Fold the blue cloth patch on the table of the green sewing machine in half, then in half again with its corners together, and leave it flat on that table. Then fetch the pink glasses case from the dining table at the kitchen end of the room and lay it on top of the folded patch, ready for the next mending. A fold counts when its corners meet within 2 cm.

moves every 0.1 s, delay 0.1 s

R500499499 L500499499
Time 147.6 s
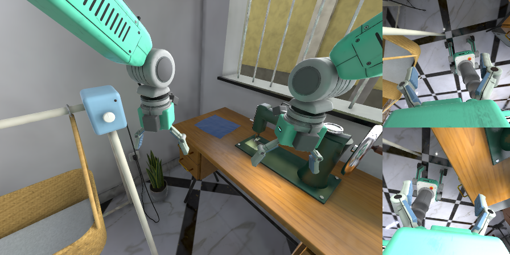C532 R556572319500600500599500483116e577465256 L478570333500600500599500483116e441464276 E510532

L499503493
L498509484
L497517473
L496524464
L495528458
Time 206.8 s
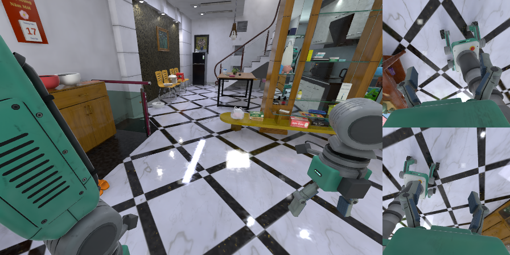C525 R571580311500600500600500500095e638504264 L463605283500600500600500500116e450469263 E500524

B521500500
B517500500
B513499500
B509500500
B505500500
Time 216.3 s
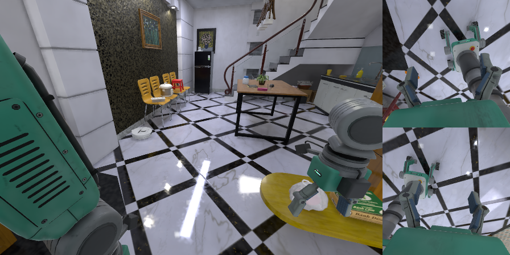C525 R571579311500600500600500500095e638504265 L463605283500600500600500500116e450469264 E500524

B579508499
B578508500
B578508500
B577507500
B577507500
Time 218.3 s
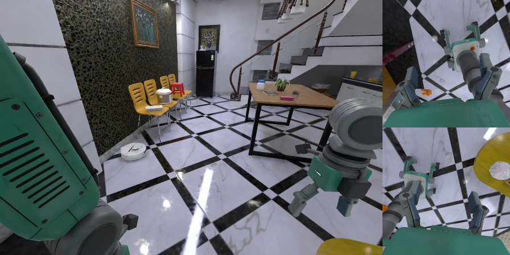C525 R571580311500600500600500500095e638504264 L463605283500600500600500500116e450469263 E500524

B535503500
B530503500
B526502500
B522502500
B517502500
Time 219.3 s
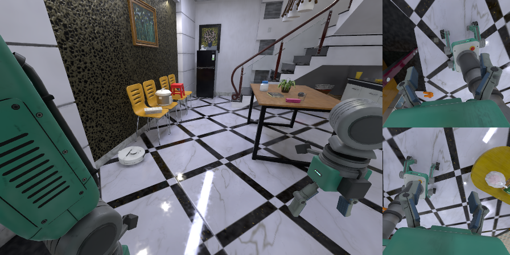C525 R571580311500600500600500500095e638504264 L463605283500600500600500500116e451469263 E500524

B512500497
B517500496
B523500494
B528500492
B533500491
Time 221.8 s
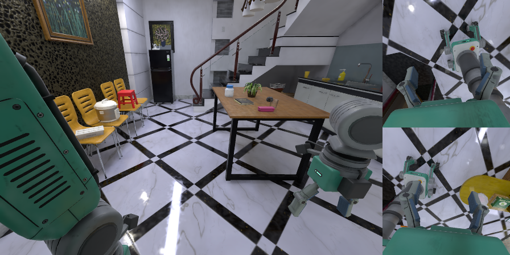C525 R571580311500600500600500500095e638504264 L463605283500600500600500500116e451469263 E500524

B573499480
B570499481
B568499482
B565499483
B562499483
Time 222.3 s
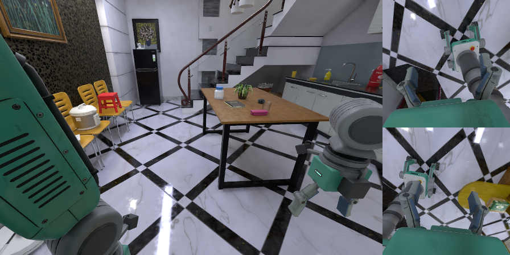C525 R571580311500600500600500500095e638504264 L463605283500600500600500500116e451469263 E500524

B558499484
B554499485
B549499487
B545499488
B541500489
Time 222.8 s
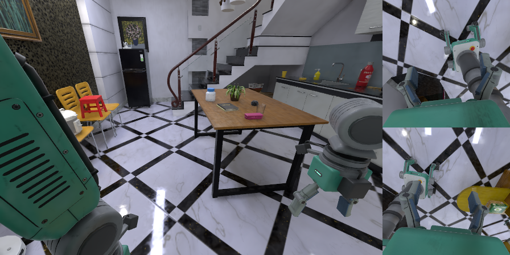C525 R571580311500600500600500500095e638504264 L463605283500600500600500500116e451469263 E500524

B537500490
B531500491
B526500493
B521500494
B515500496
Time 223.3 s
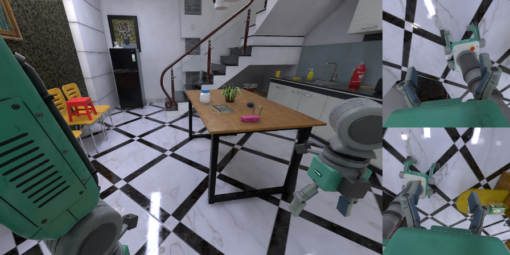C525 R571580311500600500600500500095e638504264 L463605283500600500600500500116e450469263 E500524

B509500498
hold
hold
hold
B501500500
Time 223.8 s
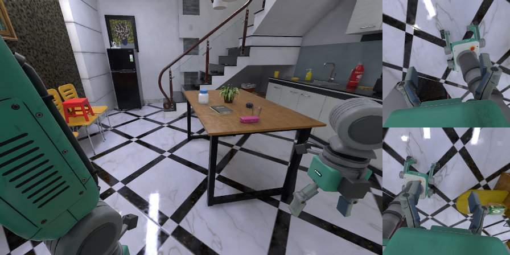C525 R571579311500600500600500500095e638504265 L463605283500600500600500500116e450469263 E500524

B505500499
B512500497
B518500496
B525500495
B531500494
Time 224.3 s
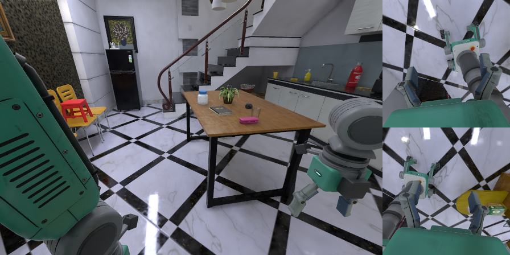C524 R571579311500600500600500500095e638504265 L463605283500600500600500500116e451470264 E500524

B537500492
B542499491
B547499490
B552499489
B557500488
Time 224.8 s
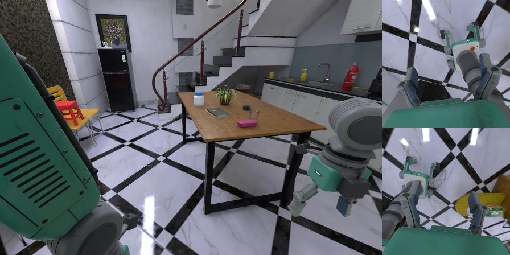C525 R571579311500600500600500500095e638504265 L463605283500600500600500500116e451470264 E500524

B561500488
B565499487
B568499486
B571499485
B573499484
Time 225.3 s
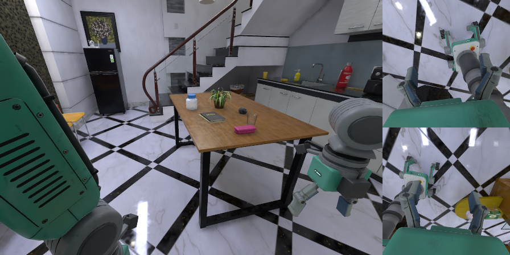C525 R571579311500600500600500500095e638504265 L463605283500600500600500500116e451470264 E500524

B576498484
B577499484
B576499484
B576499484
B576499484
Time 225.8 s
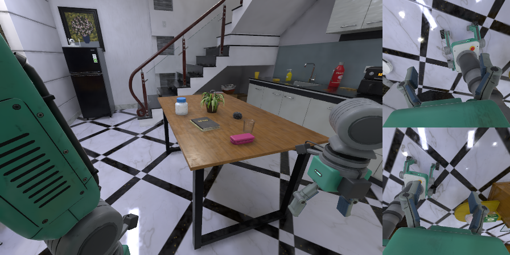C525 R571580311500600500600500500095e638504264 L463605283500600500600500500116e451469263 E500524

B575499485
B573499485
B571499485
B568499485
B565499486
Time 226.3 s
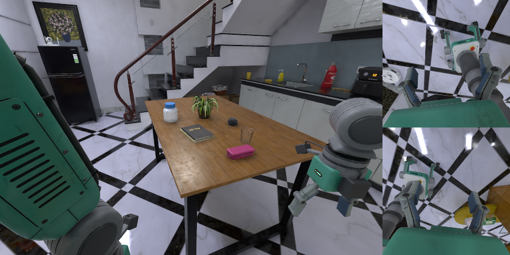C525 R571580311500600500600500500095e638504264 L463605283500600500600500500116e451469263 E500524

B561499487
B557499488
B552499490
B548500491
B542500491
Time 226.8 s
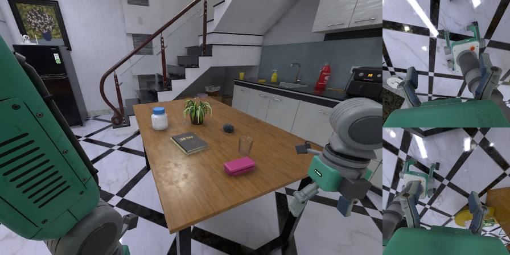C525 R571580311500600500600500500095e638504264 L463605283500600500600500500116e451469263 E500524

B536500492
B530500494
B525500495
B518500496
B511500497
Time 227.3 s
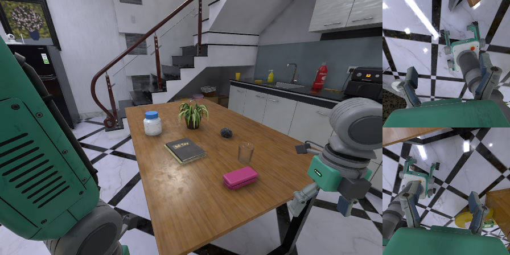C525 R571580311500600500600500500095e638504264 L463605283500600500600500500116e451469263 E500524

hold
hold
hold
hold
hold
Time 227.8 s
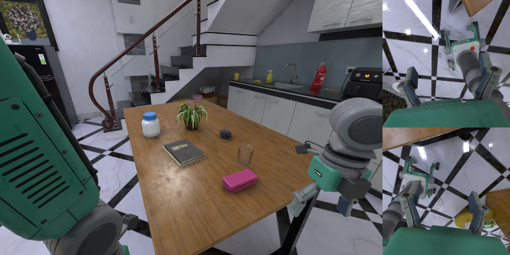C525 R571579311500600500600500500095e638504265 L463605283500600500600500500116e451469264 E500524

R495500508500505500500
R490502518500511500500
R484505530500517500500
R480507539500522500500e471496531
R479508544500525500500e467499534
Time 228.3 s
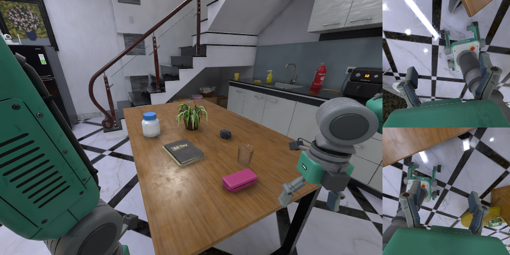C525 R567581318500600500599500486095e632501271 L463605283500600500600500500116e450469264 E500524

R478508546501526500500e466501533
R477508546501526500500e464502532
R477508546501527500500e463506531
R478508546501527500500e462509530
R478508546501527500500e461512528
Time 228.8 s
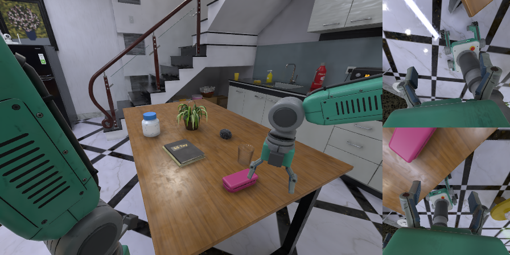C525 R556586342500600499582499443095e614502288 L463605283500600500600500500116e451469263 E500524

R479507544501525500500e462514526
R480506539501523500500e465516523
R484504531502518500500
R489503521502513500500
R495501511
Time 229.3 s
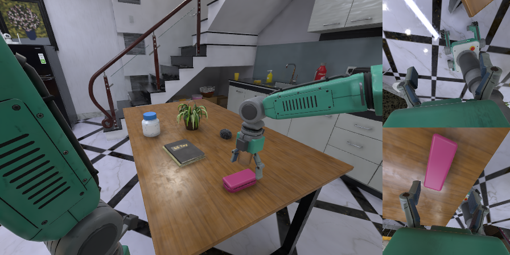C525 R546591363500600499552499414095e595508300 L463605283500600500600500500116e451469263 E500524

hold
hold
R500497498500500500500
hold
R499498499
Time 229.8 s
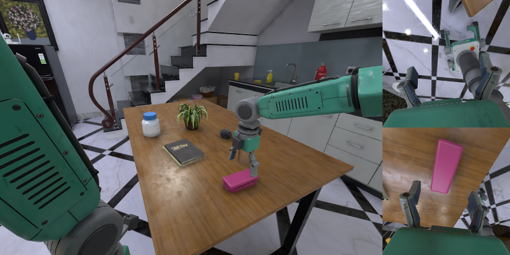C525 R545591366500600500547500412095e593509301 L463605283500600500600500500116e451469263 E500524

hold
hold
hold
R499499499
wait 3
R503507504500502500490
R506517509500503500500
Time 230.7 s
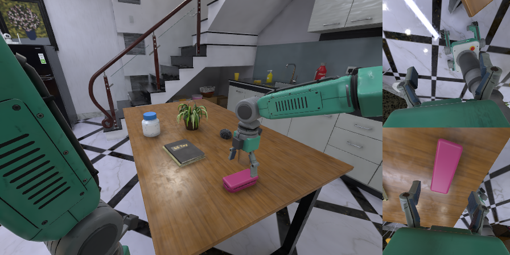C525 R545592366500600500547500412095e593509301 L463605283500600500600500500116e451469263 E500524

R507528510500504500500
R506533509e497525510
R504532504501502500500
R501526501
R499520499
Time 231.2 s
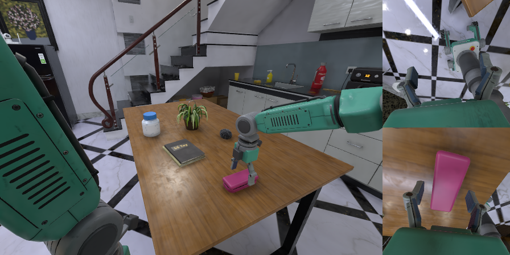C525 R549607371500600500542500409085e592519305 L463605283500600500600500500116e451469263 E500524

R498515499500500500468
R499508499
R500502499
hold
R500498499
R499489499501500500493
